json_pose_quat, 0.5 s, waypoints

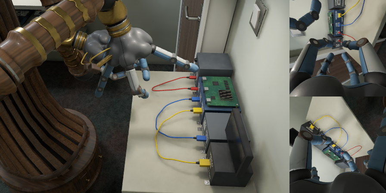R 665 -149 197, 35 4 -93, -26 96 -5, 60, tips 0 -40 171, 146 0 157, 0 40 171, -146 0 158. L 578 -3 159, 88 24 -42, -10 -76 -64, 47, tips 0 34 179, 33 0 179, 0 -33 179, -33 0 179. Camera 832 -670 679, -22 69 -69, 95 31 0
{"right": {"position": [0.665, -0.149, 0.197], "rotation": [0.180, -0.133, 0.975, -0.003], "gripper": 0.060, "thumb": [0.000, -0.040, 0.171], "index": [0.146, 0.000, 0.157], "middle": [0.000, 0.040, 0.171], "ring": [-0.146, 0.000, 0.158]}, "left": {"position": [0.578, -0.003, 0.159], "rotation": [0.271, -0.813, 0.215, -0.468], "gripper": 0.047, "thumb": [0.000, 0.034, 0.179], "index": [0.033, 0.000, 0.179], "middle": [0.000, -0.033, 0.179], "ring": [-0.033, 0.000, 0.179]}}

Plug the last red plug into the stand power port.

{"right": {"position": [0.666, -0.148, 0.197], "gripper": 0.059, "index": [0.147, 0.000, 0.157], "ring": [-0.146, 0.000, 0.157]}, "left": {"position": [0.576, -0.004, 0.159], "rotation": [0.271, -0.815, 0.213, -0.465], "gripper": 0.048, "index": [0.034, 0.000, 0.179], "middle": [0.000, -0.034, 0.179], "ring": [-0.034, 0.000, 0.179]}}
